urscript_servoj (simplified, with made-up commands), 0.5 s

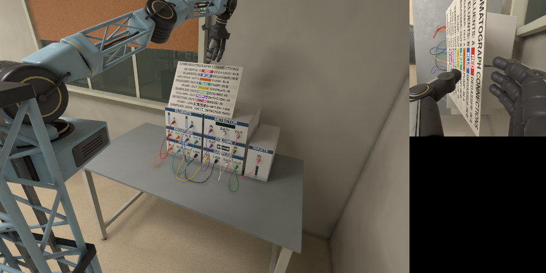R joints 18 66 -49 20 60 101 -18, 923 -335 655, 13 23 -96, 97 -23 8, 56, tips 0 -44 176, 30 35 178, 0 36 178, -30 36 178. Torso joints 795. Base. Camera -340 -492 774, 88 13 -45, 16 -99 4
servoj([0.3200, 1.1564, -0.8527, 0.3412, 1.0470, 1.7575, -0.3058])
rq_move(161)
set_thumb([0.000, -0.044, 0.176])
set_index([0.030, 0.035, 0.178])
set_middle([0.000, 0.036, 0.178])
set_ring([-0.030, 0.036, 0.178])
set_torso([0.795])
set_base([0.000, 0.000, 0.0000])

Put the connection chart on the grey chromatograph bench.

servoj([0.3483, 1.1805, -0.8397, 0.2748, 1.0596, 1.7709, -0.2765])
rq_move(179)
set_thumb([0.000, -0.036, 0.176])
set_index([0.030, 0.034, 0.178])
set_middle([0.000, 0.034, 0.178])
set_ring([-0.030, 0.034, 0.178])
